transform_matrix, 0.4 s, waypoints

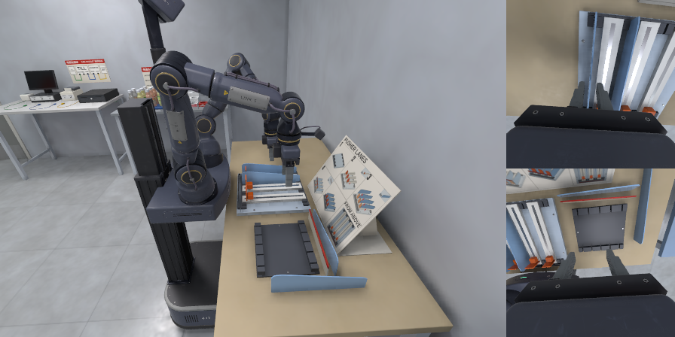R 394 -321 1093, -1 0 -100, 0 -100 0, 59. L 387 99 945, 1 0 -100, 0 -100 0, 22. Base. Camera 281 -960 1500, 1 86 -50, 100 -3 -4
right matrix: 1.000 0.004 -0.006 0.394 0.005 -1.000 0.004 -0.321 -0.006 -0.004 -1.000 1.093; gripper: 0.059
left matrix: 1.000 0.001 0.007 0.387 0.001 -1.000 0.000 0.099 0.007 0.000 -1.000 0.945; gripper: 0.022
base: 0.000 0.000 0.000

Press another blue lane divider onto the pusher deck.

right matrix: 1.000 0.004 -0.003 0.423 0.004 -1.000 -0.001 -0.451 -0.003 0.001 -1.000 1.061; gripper: 0.021
left matrix: 0.955 0.297 -0.001 0.411 0.297 -0.955 0.001 0.117 0.000 -0.001 -1.000 1.054
